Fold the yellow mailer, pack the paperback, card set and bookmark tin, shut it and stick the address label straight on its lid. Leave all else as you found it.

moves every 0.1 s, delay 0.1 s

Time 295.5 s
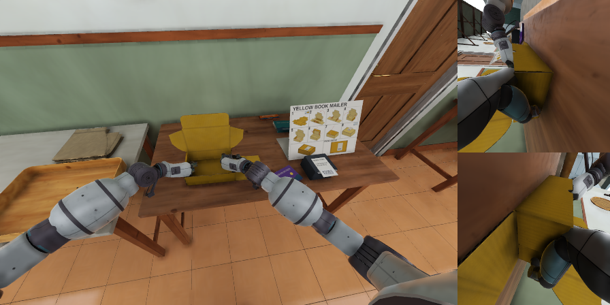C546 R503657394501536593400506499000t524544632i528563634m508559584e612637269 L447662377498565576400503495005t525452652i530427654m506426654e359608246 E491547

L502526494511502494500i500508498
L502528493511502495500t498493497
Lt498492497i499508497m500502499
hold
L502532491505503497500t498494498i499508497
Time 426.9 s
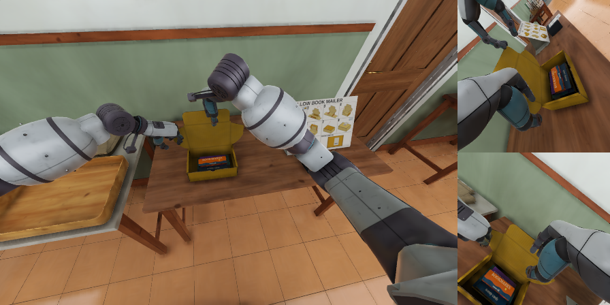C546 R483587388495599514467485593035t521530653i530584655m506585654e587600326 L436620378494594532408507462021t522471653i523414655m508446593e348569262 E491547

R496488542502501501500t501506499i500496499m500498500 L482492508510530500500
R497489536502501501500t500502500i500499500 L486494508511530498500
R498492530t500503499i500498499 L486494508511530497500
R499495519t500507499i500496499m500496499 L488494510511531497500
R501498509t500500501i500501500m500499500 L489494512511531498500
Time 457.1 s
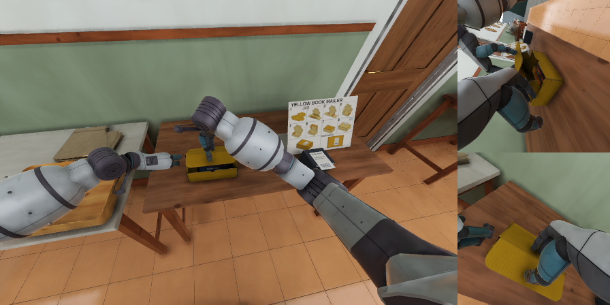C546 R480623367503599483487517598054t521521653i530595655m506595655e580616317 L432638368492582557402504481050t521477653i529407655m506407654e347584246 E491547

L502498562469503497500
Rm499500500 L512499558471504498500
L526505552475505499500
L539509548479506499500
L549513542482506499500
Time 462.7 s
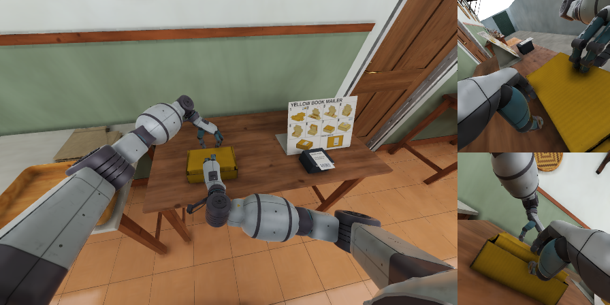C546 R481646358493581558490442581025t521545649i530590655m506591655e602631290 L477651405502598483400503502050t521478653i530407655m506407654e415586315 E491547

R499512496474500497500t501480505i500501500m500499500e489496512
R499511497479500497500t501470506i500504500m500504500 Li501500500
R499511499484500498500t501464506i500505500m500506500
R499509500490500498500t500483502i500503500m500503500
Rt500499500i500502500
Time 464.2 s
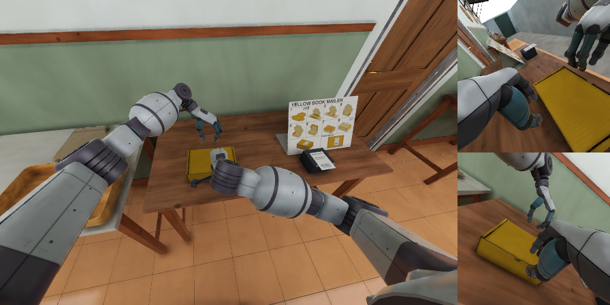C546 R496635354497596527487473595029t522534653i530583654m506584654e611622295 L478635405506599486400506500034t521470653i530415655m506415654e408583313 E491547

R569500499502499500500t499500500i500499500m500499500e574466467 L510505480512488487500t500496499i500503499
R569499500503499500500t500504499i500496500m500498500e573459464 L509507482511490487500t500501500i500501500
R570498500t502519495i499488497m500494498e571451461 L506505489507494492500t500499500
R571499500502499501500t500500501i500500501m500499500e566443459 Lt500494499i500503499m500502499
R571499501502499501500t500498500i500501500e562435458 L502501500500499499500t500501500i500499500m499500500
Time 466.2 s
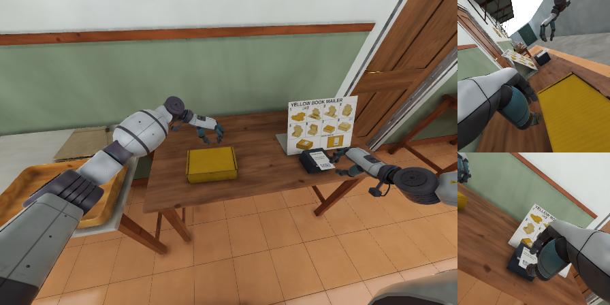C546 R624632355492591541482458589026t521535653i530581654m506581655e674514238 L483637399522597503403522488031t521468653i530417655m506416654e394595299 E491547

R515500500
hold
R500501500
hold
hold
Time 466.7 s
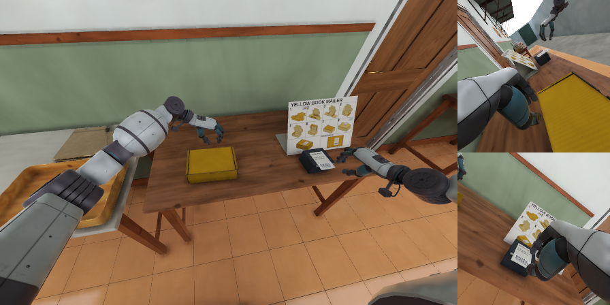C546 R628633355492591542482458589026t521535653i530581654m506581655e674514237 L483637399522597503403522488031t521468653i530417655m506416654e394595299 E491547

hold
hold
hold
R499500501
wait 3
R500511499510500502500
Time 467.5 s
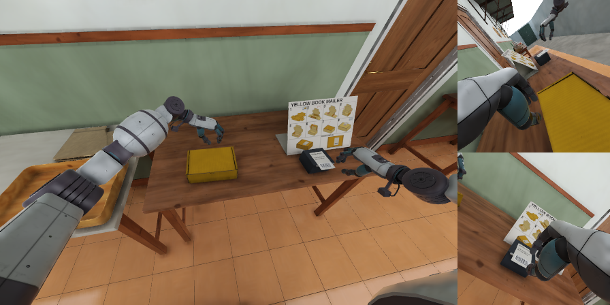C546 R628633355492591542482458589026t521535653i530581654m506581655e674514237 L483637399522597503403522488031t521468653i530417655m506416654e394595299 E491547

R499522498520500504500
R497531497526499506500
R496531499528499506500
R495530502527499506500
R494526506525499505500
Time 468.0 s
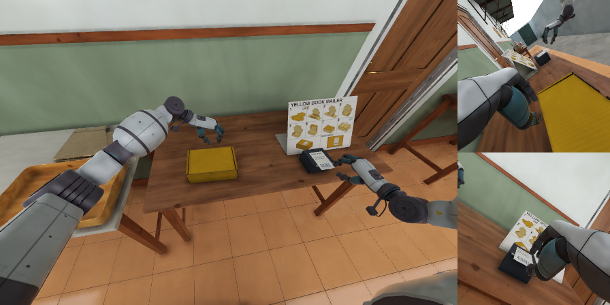C546 R626643356486569571486428568026t521535653i530581654m506581655e675537245 L483637399522597503403522488031t521468653i530417655m506416654e394595300 E491547

R494519513518500503500
R494513518511500502500
R495506519505501501500
R496503516503500500500t500501500m500499500
R498501510502500500500t500505500i500497500m500495500
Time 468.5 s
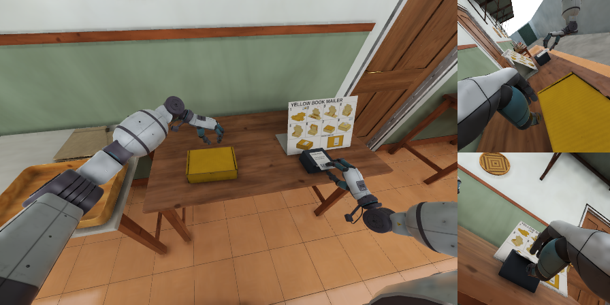C546 R623649364482551584490414550026t521535653i530581654m506581655e673553252 L483637399522597503403522488031t521468653i530417655m506416654e394595299 E491547

R500501504i500496500
Rt500505500m500495500
Rt500504500i500496500m500495500
Rt500504500i500496500m500495500
Rt500504500i500496500m500494500
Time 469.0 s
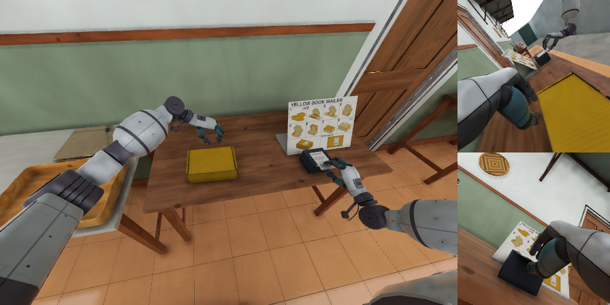C546 R623649365482550585490413549014t522541653i530577654m506574655e673554253 L483637399522597503403522488031t521468653i530417655m506416654e394595299 E491547

Rt500504500i500496500m500494500
Rt500504500i500496500m500494500
Rt500504500i500496500m500494499
Rt500505500i500496500m500499499
Rt500503500i500495500
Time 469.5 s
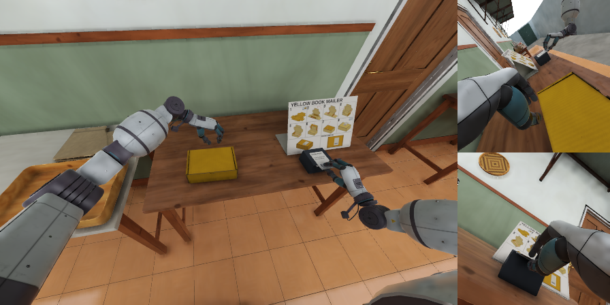C546 R623649365482550585490413549003t522546654i530571654m506567655e673554253 L483637399522597503403522488031t521468653i530417655m506416654e394595299 E491547

Rt500500499i500495500
Rt500502499i500498500
Rt501510497i500497498m500497499
Rt501518495i500494497m500495498
Rt502520494i500490496m500494498
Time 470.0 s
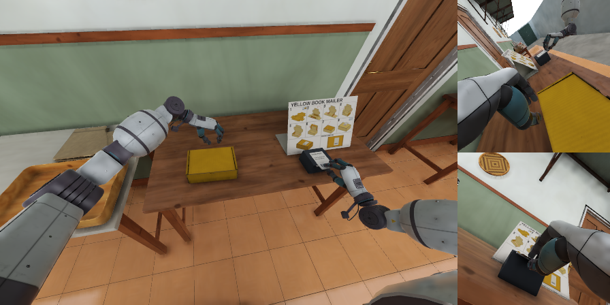C546 R623649365482550585490413549000t522548653i530568655m506568655e673554253 L483637399522597503403522488031t521468653i530417655m506416654e394595299 E491547

Rt502517494i499489496m500493497
Rt502515494
Rm501492496
hold
hold
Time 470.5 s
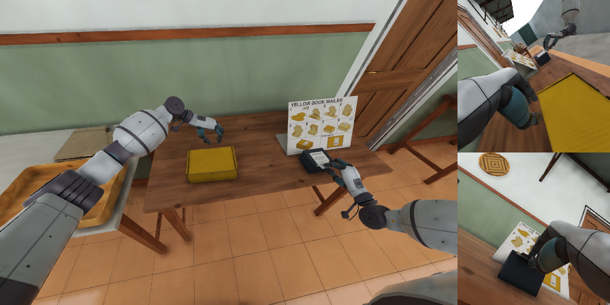C546 R623649365482549585490413548000t522551652i529568654m506568654e673554253 L483637399522597503403522488031t521468653i530417655m506416654e394595299 E491547

R500499500m500493497
R500496500
R500492501
R499488501
R500480500
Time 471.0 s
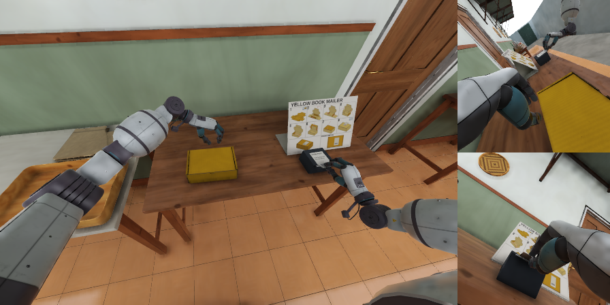C546 R623647366482550585490413549000t522551652i529567654m506567654e673552252 L483637399522597503403522488031t521468653i530417655m506416654e394595299 E491547

R500472499
R500462494
R497457489
R482459488
R464465491500501500500
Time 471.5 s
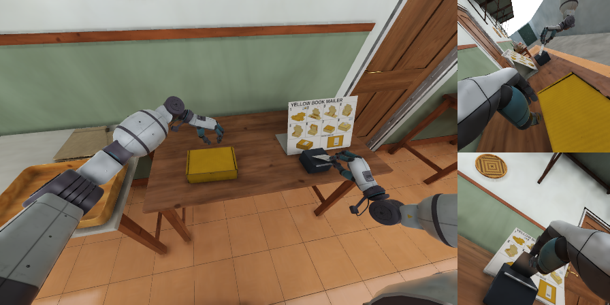C546 R622630363483550585490413549000t522552652i529567654m506567654e675538245 L483637399522597503403522488031t521468653i530417655m506416654e394595299 E491547

R449479498t501513495i500489495
R442492503
R438499506500500501500
R439500506500501501500
R439499505
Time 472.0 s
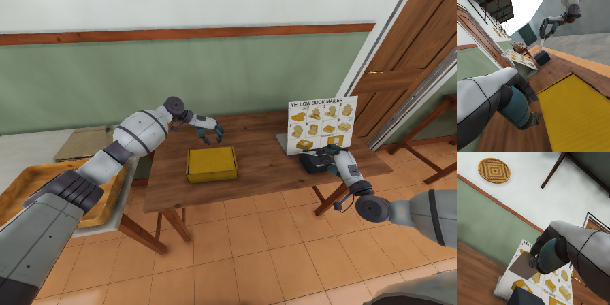C546 R595623363484550585491414549000t521551652i529567654m506567654e674546250 L483637399522597503403522488031t521468653i530417655m506416654e394595299 E491547

R438499504
R438499504500501500500e487542528
R438500505
R439499506
R439500506500500500500
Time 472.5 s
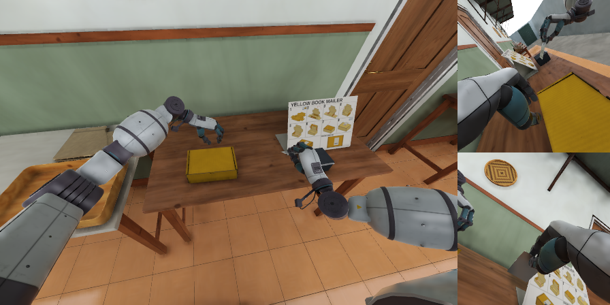C546 R564622365486550585492413549000t521551652i529567654m506567654e667568264 L483636399522597503403522488031t521468653i530417655m506416654e394595299 E491547

R439499505500501500500e471547533
R438499505e467547535
R438499505e463546534
R439501505500501500500e459546534
R439499505e455543533
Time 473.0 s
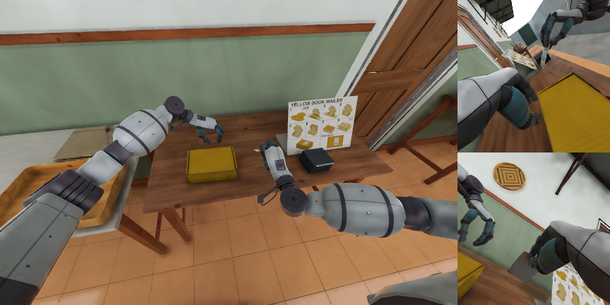C546 R534622368487550585493414550000t521551652i529567654m506567654e650592281 L483637399522597502403522488031t521468653i530417655m506416654e394595299 E491547

R438499505e451540532
R439499505500501500500e448538530
R440499505e446535528
R442499504e447530526
R446499504e449525523
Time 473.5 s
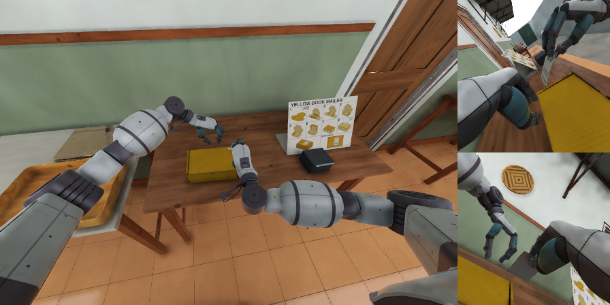C546 R503621370489550586494414550000t521551652i529567654m506567654e624611296 L483637399522597503403522488031t521468653i530417655m506416654e394595299 E491547

R452501504500501500500e453521518
R460503503e459517513
R473510502e473512506
R486518501e486509500
R495515500t501512496
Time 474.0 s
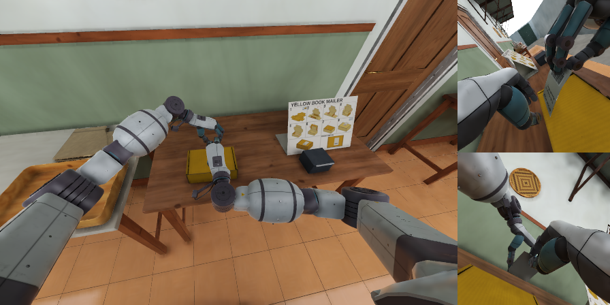C546 R483624372490550586494414550000t521551652i529567654m506567654e606619302 L483637399522597503403522488031t521468653i530417655m506416654e395595299 E491547

hold
hold
hold
R500506499
R500512498
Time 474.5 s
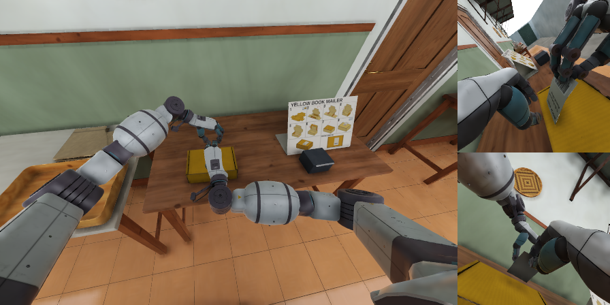C546 R482626372490550586494413550000t521551652i529567654m506567654e606620301 L483637399522597503403522488031t521468653i530417655m506416654e394595299 E491547

R500516496
R500515496
R500516495e500504496
R501517494e500503496
R501517493e501504495
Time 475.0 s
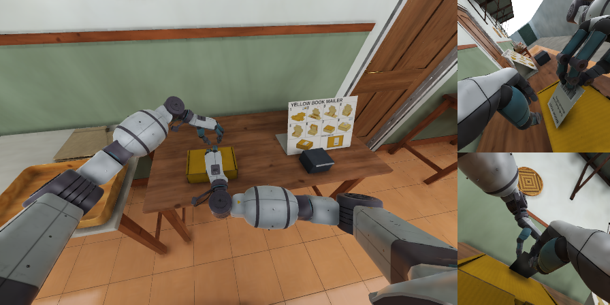C546 R482634370490550586494413550000t521551652i529567654m506567654e605622299 L483637399522597503403522488031t521468653i530417655m506416654e394595299 E491547

R501516493
R501513494
R501510496
R500507498
hold
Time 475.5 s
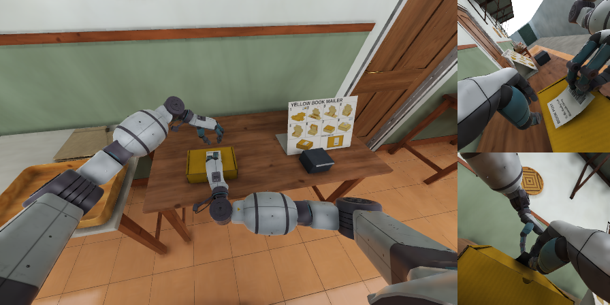C546 R482641367490550586494413550000t521551652i529567654m506567654e605624296 L483637399522597503403522488031t521468653i530417655m506416654e394595299 E491547

hold
hold
R500499501501500500500t501506498i500494498m500497498 L505501487e492501494
R500498502503500500500t501500500i500499500m500499500 L510502475e486504488
R500497502503500500500t500499500i500501500m500501500 L513503468
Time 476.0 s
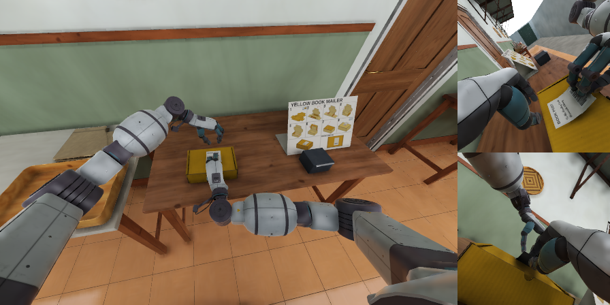C546 R482641367490549586494413549000t521551652i530567654m506567654e605624296 L484637396522598502403522488031t521468653i530417655m506416654e391596297 E491547

R500497502503500500500 L512502470
R500496503503500500500t500499500i500501500m500502500 L511504474
R500497503503500501500t500499500i500502500 L508507479
R499497503503500501500t500494500i500505500m500505500 L505512485
R499498502503500500500t500490500i500507500m500507500 L503512490
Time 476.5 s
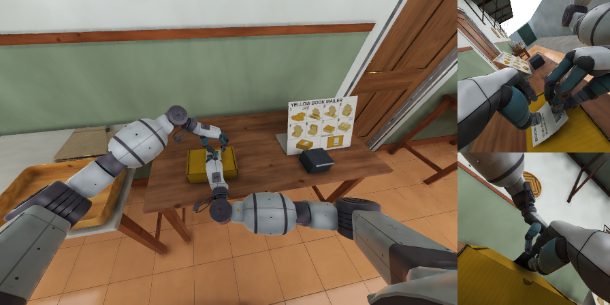C546 R482639368489545589495411544000t521549652i530569654m506569654e605624296 L490639383522598503403522488031t521468653i530417655m506416654e387600291 E491547

R500498501503500500500t500489500 L501511495
R500499501502500500500t500491500m500504500 L500510498500501500500
R500499501503500501500t500495500 L500510500
R500499501503500500500 L500509501
R500500500503500500500t500502500e499499503 L500510500t499500501
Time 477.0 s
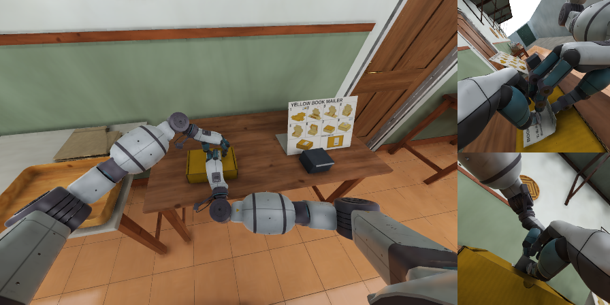C546 R482638370489540591496408540022t521533653i530576654m506576654e604625296 L490644381522597503403522488030t522467653i530417655m506416654e387602290 E491547

Rt500504500 L500510500
R500499501502500501500t500508499 L501510500
Rt501509499 Lt499503501
Rt501511499
Rt501511498 Lt499504501
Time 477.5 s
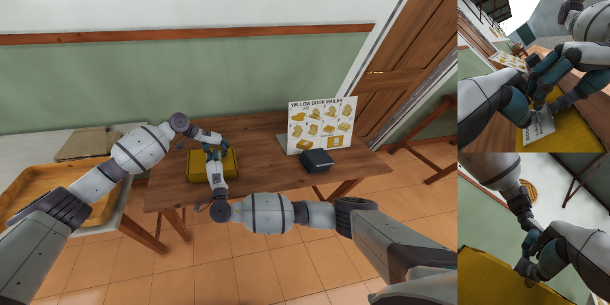C546 R482638370489537592496407537023t521533654i530576654m506576654e604624297 L490644381521598503403521488028t522465653i530417655m506416654e387602290 E491547

Rt501512498
R500498499t501512498 Lt498505501
R500498496t501512497
R501499492t501513497 Lt498506501
R502499488
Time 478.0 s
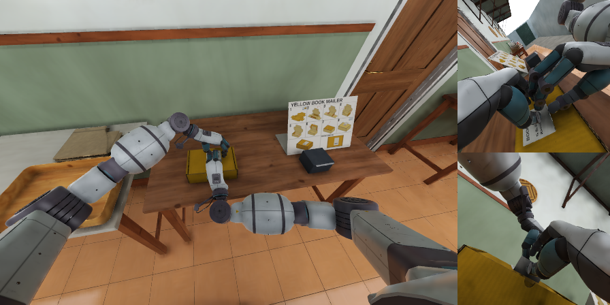C546 R482638369489537592496407537020t521535654i530576654m506576654e604625297 L490644381521598502403521488028t522466653i530417655m506416654e387602290 E491547

R502498484t501514496 Lt498506501
R502497480t501515496e504502494
R502497477t501516496e504502494 Lt495507501
R501497476t502518495e504502494 Lt491508501
R501497480t502518495 L499509502t489509501
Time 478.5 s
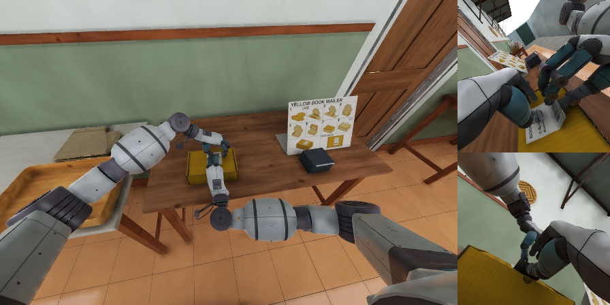C546 R483639361489537592496407537021t521535654i530576654m506576654e606626294 L490644381521598502403521488027t528464653i530417655m506416654e387602290 E491547

R500497488t502519494 Lt488510501
Lt487511501
Rt502518494 Lt486511501
Rt502517495 Lt485512501
Rt501511497 Lt485512501
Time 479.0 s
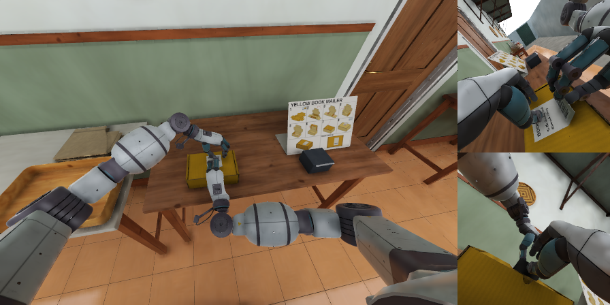C546 R483638358489536592496407536009t522547651i530576654m506576654e606626293 L490644381521598502403521488027t524464652i530417655m506416654e388602290 E491547

R500502502500500500500t499492503 Lt487513501
R500503507502499500500t499487504
R499503510504499500500t499489503 Lt490514502
R499503509504500500500
R499503509504500500500 Lt491514502
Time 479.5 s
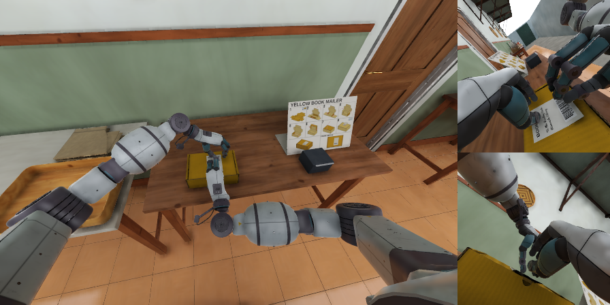C546 R483638359488533594496406533014t521541653i530576654m506576654e605626294 L491644381522598502403522488028t520465653i530417655m506416654e387602290 E491547

R499503509504500500500 Lt492514501
R499502509504500501500 Lt493515501
R499502507503500501500
R499501506502500500500 Lt495514501
R499502505501500500500 Lt496514501
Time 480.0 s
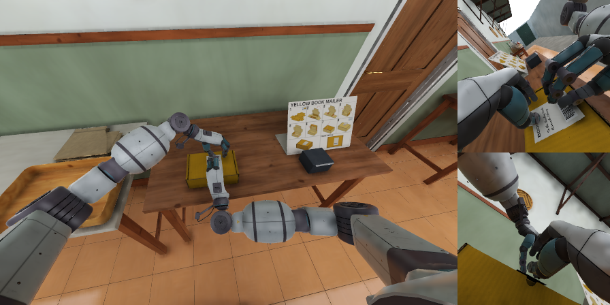C546 R483638363488527596497404527015t521540653i530576654m506576654e604627295 L490644381521598503403521488030t518467653i530417655m506416654e387602291 E491547

R499501504501500500500
Lt498513501
Lt499512501
hold
Lt500512501
Lt501512501
hold
R500502503 Lt502511502
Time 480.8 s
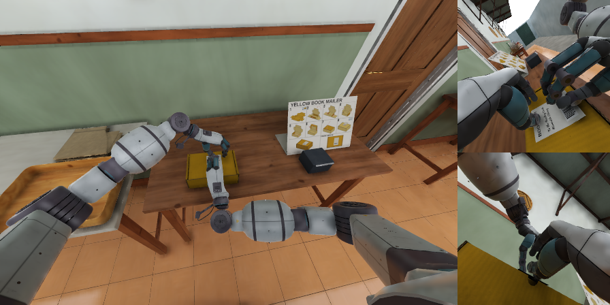C546 R483638363488526596497403525015t521540653i530576654m506576654e604627295 L490644382521598503403521488031t519469653i530417655m506416654e387602291 E491547

hold
Lt502511502
Lt503511502
hold
Lt503510502
R500499494 L499506500t504510502
R503496481e506501495 L499497499499499498500e496498499
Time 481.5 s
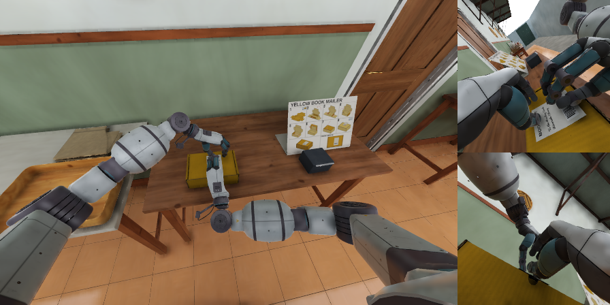C546 R483638363488526596497403525015t521540653i530576654m506576654e604627294 L490644382521598503403521489031t520468653i530417655m506416654e388602290 E491547

R506493466e511501490 L500491493
R511490454e515502485 L501489482500499499500t503506501
R522487457496497499500t500496500i500504500m500504500e531492484 L503491473t499495499
R539485474490493496500t500492500i500508500m500507500e556470489 L504497471t498491499
R552484493485489494500t500490500i500511500m500510500e574448492 L504500474t498491499
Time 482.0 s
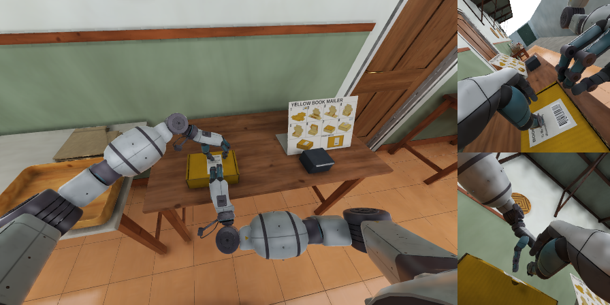C546 R492633345484532593493405531022t521537653i530579654m506580654e618623288 L491640373522597503403522487036t522473654i530417655m506416654e382601286 E491547

R556485503483488494500t500489500i500511500m500511500e577435491 L505504476
R554486507483488495500t500489500i500511500m500511500e573428487 L503507476
R552485508484488495500t500488500i500511500m500511500e567423482 L502507481
R552486508484488494500t500488500i500511500m500511500e562419476 L500509489
R551487508484488495500t500488500i500511500m500511500 L500511497
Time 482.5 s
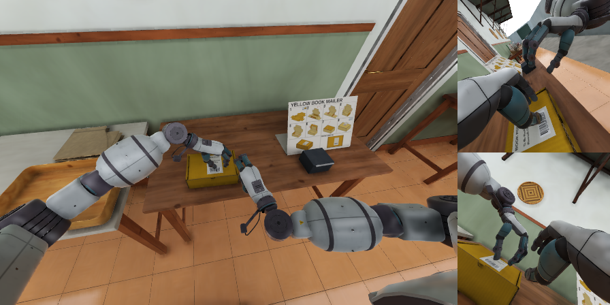C546 R518627347471559576475419553056t521520653i530597654m506597654e653587281 L493642362522597503403522487031t522468654i530417655m506416654e378603280 E491547

R548487509484489495500t500488500i500511500m500511500 L500510501
R542489508486490496500t500488500i500511500m500511500 L501508501
R536490507488492496500t500488500i500511500m500512500 L500507500
R526494504491494497500t500489500i500511500m500512500
R514496503t500489500i500511500m500512500
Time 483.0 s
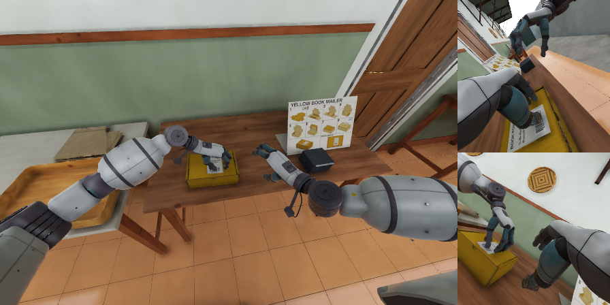C546 R538622350466576556460435564092t521502653i530614654m505614654e669558266 L492645363522598503403522487029t521466653i530417655m506416654e378603280 E491547

R504500502t500489500i500510501m500511500 L501504501t500501500
Rt501489499i500507501m500511500 L501499501
Rt501492498i500505500m500509500 L500488501t500505500i500497500m500497500
Ri500505499 L497472501t500509500i500493500m500493500
L485463503500499500500t500510500i500490500m500490500
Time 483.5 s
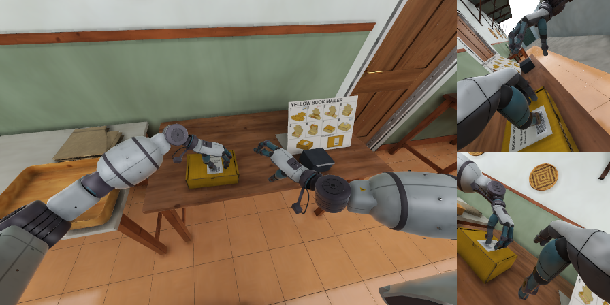C546 R539622349466577554459436565119t522488652i530627655m505630655e670557264 L492639362522597503403522487036t521471653i530414655m506414654e377601280 E491547

Ri500503499 L464468508500497502500t500511500i500489500m500489500
L447475513499496502500t500510500i500489500m500489500e474477490
L439480514499495503500t500511500i500489500m500489500
L441482514499495503500t500511500i500489500m500489500
L446483513499496503500t500512500i500489500m500489500
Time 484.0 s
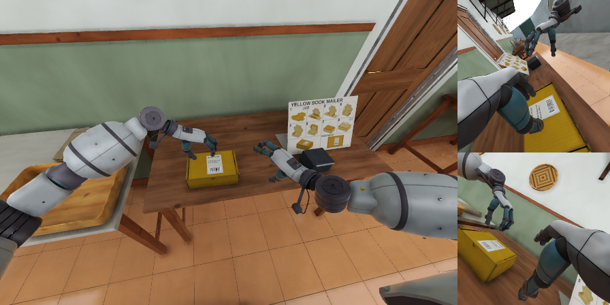C546 R539622349466577555459436565119t522487651i530630654m505630655e670557264 L468626368518598504404518481070t521487653i530397655m506396654e366591276 E491547

L452486512499496503500t500512500i500489500m500489500
L458487510499496502500t501512500i500489500m500489500
L463489509500497502500t501512500i500489500m500489500e488486493
L469490508500498502500t500511500i500489500m500489500
L476492506500498502500t500511499i500490499m500489500
